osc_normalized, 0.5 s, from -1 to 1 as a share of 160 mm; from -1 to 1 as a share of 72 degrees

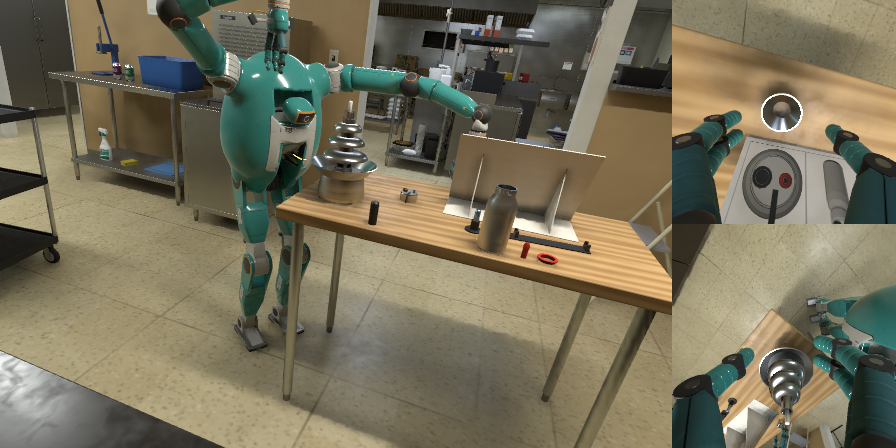R 346 -208 1253, 0 0 -100, -98 22 0, 66, tips 0 -42 145, 12 40 146, -12 41 147. L 575 511 913, 1 1 -100, 71 70 1, 92, tips 0 55 145, 12 -54 147, -12 -54 147. Base. Camera 1485 -851 1336, -71 58 -40, 59 80 10

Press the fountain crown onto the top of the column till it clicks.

[0.000, 0.000, 0.000, 0.000, 0.000, 0.000, -0.04, 0.000, 0.000, 0.000, 0.000, 0.000, 0.000, 0.000, 0.000, 0.000, -0.031, 0.009, -0.153, -0.006, -0.003, 0.000, -0.30, 0.000, -0.031, 0.000, 0.000, 0.043, -0.002, 0.000, 0.029, 0.001, 0.000, 0.000, 0.000]
